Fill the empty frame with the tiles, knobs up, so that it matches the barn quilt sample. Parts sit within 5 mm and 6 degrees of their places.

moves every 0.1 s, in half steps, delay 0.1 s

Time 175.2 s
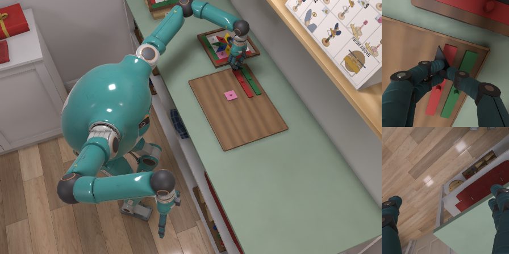C555 R479799365500600500528500596126t500425646i512574647m488574647e408764371 L556844581500600500581500558002t500510646i512490646m488491646e494787618

L481500600500470500500
L482500599500470500500
L482500599500470500500
L481500600502470499500
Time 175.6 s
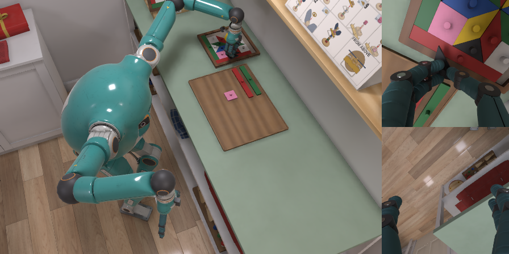C555 R479799365500600500528500596126t500425646i512574647m488574647e408764371 L552844602500600500566500575002t500510646i512490646m488491646e482782623

L481500600502472499500
L481500600500472500500
L482500599500470500500
L481500600500470500500e483500506
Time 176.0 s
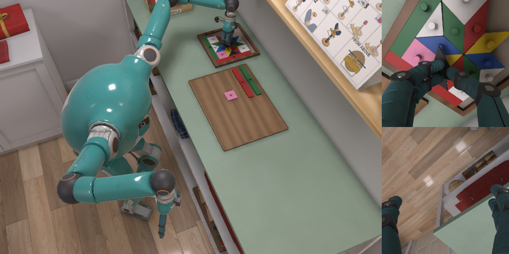C555 R479799365500600500528500596126t500425646i512574647m488574647e408764371 L547844624500600500548500587002t500510646i512490646m488491646e474778625

L481502597500472500500
L485504588502470499500
L486510575503470501500
L490514551501476502500
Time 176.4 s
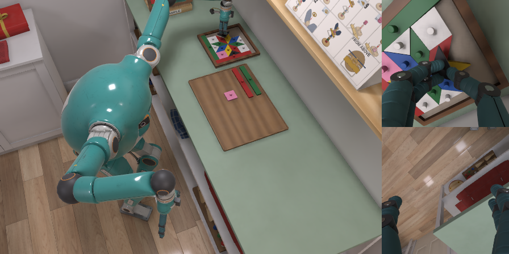C555 R479799365500600500528500596126t500425646i512574647m488574647e408764371 L543845644500600500528500596002t500510646i512490646m488491646e472778625

L494514532501482502500
L497510514502490499500
hold
L500500500
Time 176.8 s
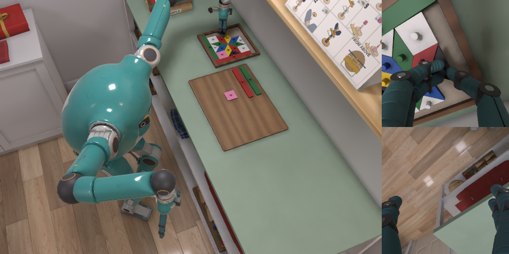C555 R479799365500600500528500596126t500425646i512574647m488574647e408764371 L542847650500600501517499599002t500510646i512490646m488491646e473779625

L500498500500500500500
L500500500
L500508500500498500500
L500516500
L500524500
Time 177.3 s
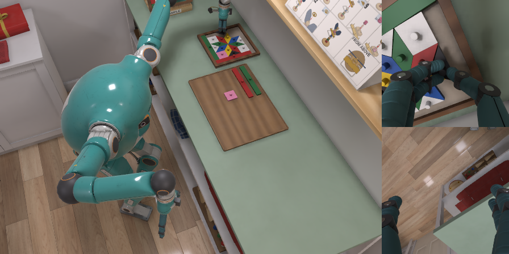C555 R479799365500600500528500596126t500425646i512574647m488574647e408764371 L542847650500600501516499599002t500510646i512490646m488491646e473779625

L500526500
L499520498
L501514497
L501508497
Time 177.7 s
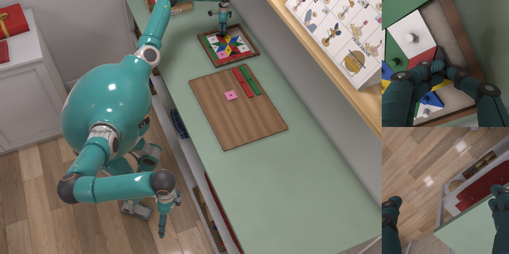C555 R479799365500600500528500596126t500425646i512574647m488574647e408764371 L542852650500600501516499599002t500510646i512490646m488491646e473779625

L501504497
L499500498t500500499i500499500m500499500
L499498498t500504500i500497500m500496500
Lt500506500i500495500m500495500
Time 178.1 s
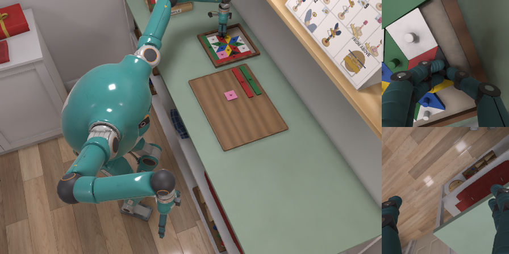C555 R479799365500600500528500596126t500425646i512574647m488574647e408764371 L542853649500600501516499599002t500510645i512490646m488491646e473780625

Li500495500m500495500
Li500497500
hold
L500498500
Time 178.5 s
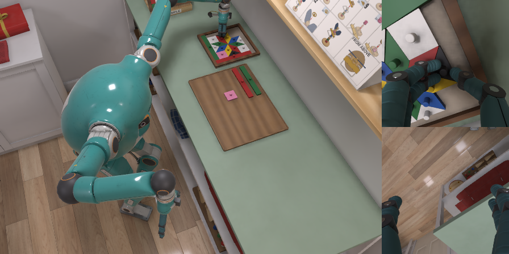C555 R479799365500600500528500596126t500425646i512574647m488574647e408764371 L542853649500600501516499599013t500516645i512485646m488485646e473779625

L500486500
L502472499
L501462490
L500460478498502501500
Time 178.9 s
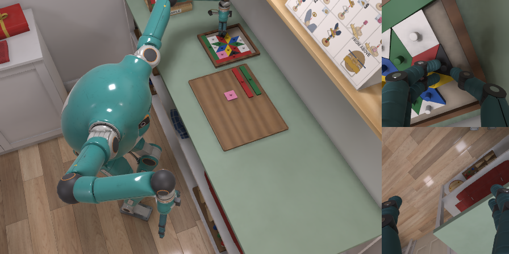C555 R479799365500600500528500596126t500425646i512574647m488574647e408764371 L542849649500600501516499599014t500516645i512485646m488485646e473779625

L502470458500506500500
L503484438500506500500
L505494419500506500500
L505498407500506500500
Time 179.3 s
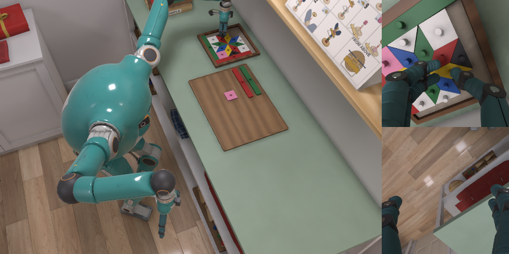C555 R479799365500600500528500596126t500425646i512574647m488574647e408764371 L543844638500600501519499598014t500516645i512485646m488485646e470777625

L505500400498506501500e501504502
L505500400498508501500
L505500400500508500500
L505500400500506500500
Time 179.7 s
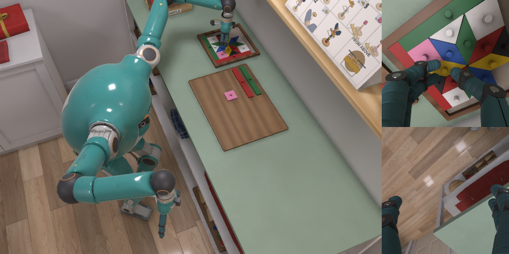C555 R479799365500600500528500596126t500425646i512574647m488574647e408763371 L544844617500600501525499597014t500516645i512485646m488485646e470777625

L505500400498506501500
L505500397498506501500
L507500399498506501500
L505500400500506500500
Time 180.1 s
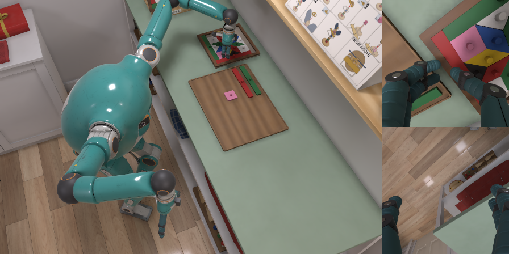C555 R479799365500600500528500596126t500425646i512574647m488574647e408763371 L545844595500600501529499596014t500516645i512485646m488485646e476779624

L505500400500508500500
L505500400500508500500
L505500400498506501500
L505502400498506501500e564524466
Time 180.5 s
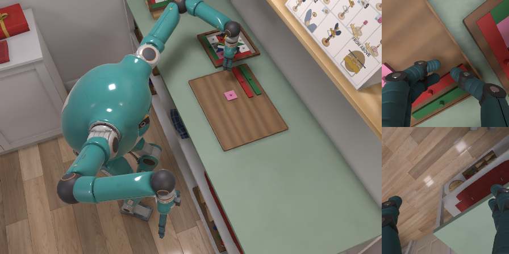C555 R479799365500600500528500596126t500425646i512574647m488574647e408763371 L546844573500600501534499594014t500516645i512485646m488485646e487784621

L507506399500506500500
L506510401500506500500
L504516410498506501500
L503516427499506498500
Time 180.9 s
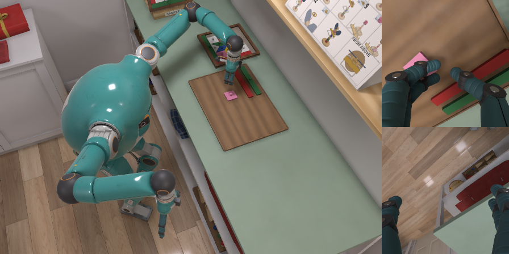C555 R479799365500600500528500596126t500425646i512574647m488574647e408763371 L548846552500600501538499593014t500516645i512485646m488485646e502790612

L502518447499506498500
L501516468500506500500
L500510486
hold
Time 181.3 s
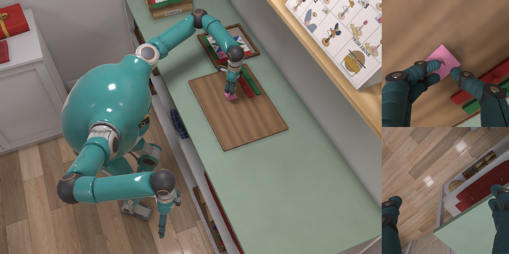C555 R479799365500600500528500596126t500425646i512574647m488574647e408763371 L548849542500600501542499591014t500516645i512485646m488485646e510794605

L500500500
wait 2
L500504500
L500510500
L500520500
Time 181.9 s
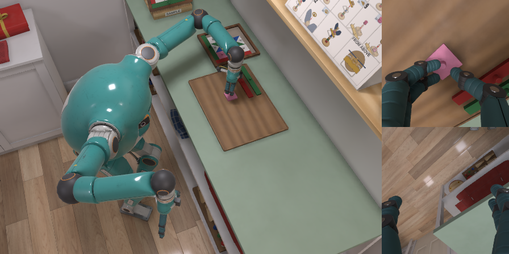C555 R479799365500600500528500596126t500425646i512574647m488574647e408763371 L548849542500600501542499591014t500516645i512485646m488485646e510795605

L500526500t500496500i500504500m500504500
L500522500t500495500m500505500
L500512500t500495500i500505500
L500506500t500495500i500505500m500505500
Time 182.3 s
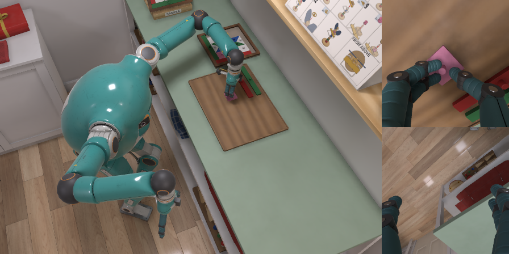C555 R479799365500600500528500596126t500425646i512574647m488574647e408763371 L548854542500600501542499591008t500513645i512487646m488487647e510796605

Lt500495500i500505500m500505500
Lt500495500i500501500m500505500
Lt500499499i500501499m500501499
L500500500
L500488500
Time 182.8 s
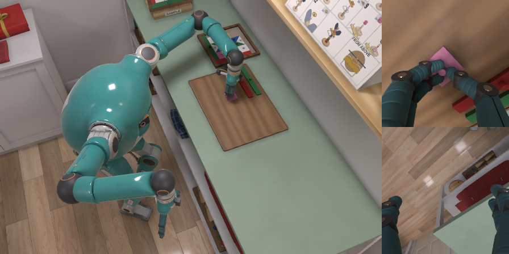C555 R479799365500600500528500596126t500425646i512574647m488574647e408763371 L548854542500600501542499591001t500509646i512490647m488491647e510797605

L501474502
L502462511
L502458522
L504464543
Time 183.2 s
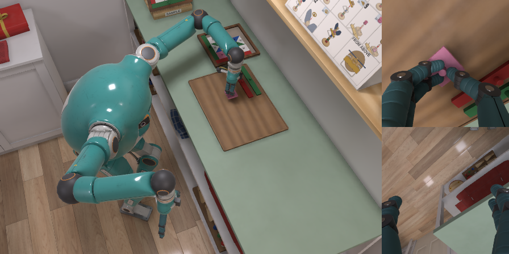C555 R479799365500600500528500596126t500425646i512574647m488574647e408763371 L548850543500600501542499591002t500510645i512491646m488491646e510795605

L505476563
L509488585
L510496598
L509498603
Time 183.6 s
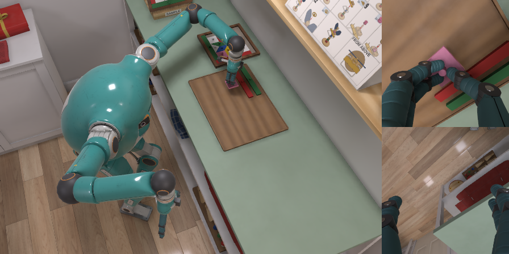C555 R479799365500600500528500596126t500425646i512574647m488574647e408763371 L550844555500600501542499591002t500510645i512491646m488491646e502791612

L509500603
L511500602
L512500604
L510500605
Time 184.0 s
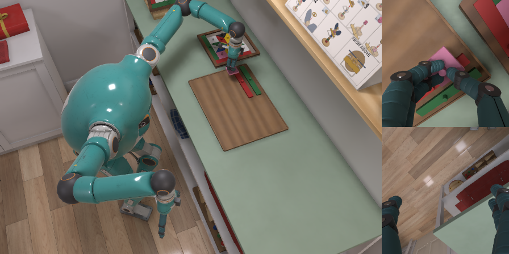C555 R479799365500600500528500596126t500425646i512574647m488574647e408763371 L552844578500600501542500591002t500510645i512491646m488491646e491786619

L509500603
L511500602
L511500602
L511500602
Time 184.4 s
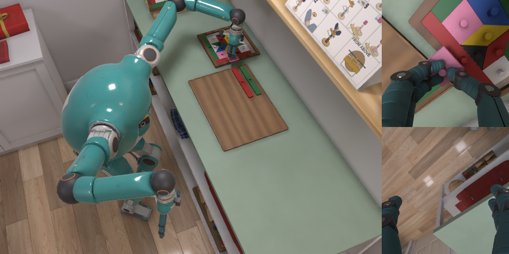C555 R479799365500600500528500596126t500425646i512574647m488574647e408763371 L554844600500600501542500591002t500510645i512491646m488491646e483783622

L512500604
L511500602
L509502603
L509502603
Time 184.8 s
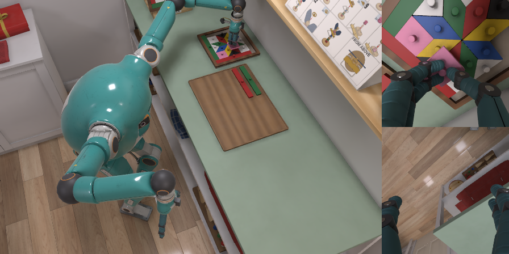C555 R479799365500600500528500596126t500425646i512574647m488574647e408763371 L556843623500600501542500591002t500510645i512491646m488491646e482782623

L510502601
L510504591
L509510577
L507514555501498497500e530516491
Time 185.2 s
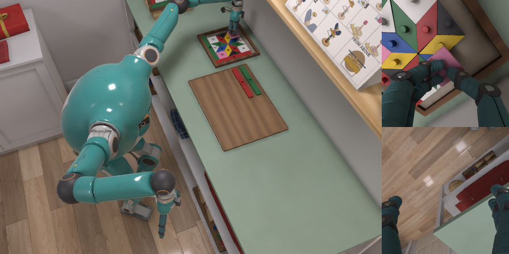C555 R479799365500600500528500596126t500425646i512574647m488574647e408763371 L557844644499600500542500591002t500510645i512491646m488491646e487787622

L503514534
L502508515502500499500
hold
L500500500
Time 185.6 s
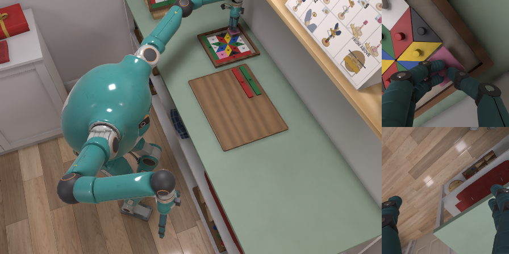C555 R479799365500600500528500596126t500425646i512574647m488574647e408764371 L558847652500600500541500591002t500510645i512491646m488491646e491790620

hold
L500500500
L499508503500498500500
L499518503500496500500
